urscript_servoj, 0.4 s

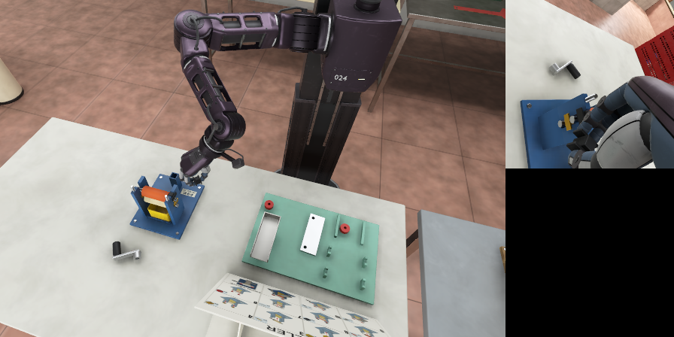R joints 117 69 -136 109 56 -81 102, 449 -414 195, -12 -6 -99, 52 -85 -1, 15, tips 12 25 104, 17 52 105, 3 52 105, -11 46 102, -23 48 92. Torso joints 760. Base. Camera 891 -237 860, -60 -4 -80, -9 100 3
servoj([2.0494, 1.1992, -2.3765, 1.9024, 0.9851, -1.4136, 1.7786])
rq_move(209)
set_thumb([0.012, 0.025, 0.104])
set_index([0.017, 0.052, 0.105])
set_middle([0.003, 0.052, 0.105])
set_ring([-0.011, 0.046, 0.102])
set_little([-0.023, 0.048, 0.092])
set_torso([0.760])
set_base([0.000, 0.000, 0.0000])

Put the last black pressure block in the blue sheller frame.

servoj([2.0227, 1.1169, -2.4615, 1.4213, 1.2173, -1.4012, 1.8315])
rq_move(254)
set_thumb([0.013, 0.034, 0.102])
set_index([0.017, 0.046, 0.104])
set_middle([0.003, 0.050, 0.104])
set_base([0.000, 0.000, 0.0004])
